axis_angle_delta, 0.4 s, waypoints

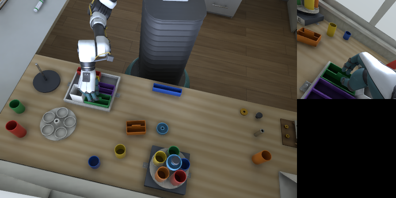R 503 -402 828, 9 16 -98, 98 -21 5, 13, tips 15 33 124, 24 61 125, 6 61 125, -10 40 63, -21 38 57. Base. Camera 999 -265 1737, -46 10 -88, 6 99 8

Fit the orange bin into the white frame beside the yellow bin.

position: 0.1 0.0 2.2; rotation: 0.85 0.47 -0.25 0.1; thumb: 0.0 0.0 0.0; index: 0.0 0.0 0.0; middle: 0.0 0.0 0.0; ring: 0.0 0.0 0.3; little: 0.0 0.0 0.2
base: 0.0 0.0 0.0
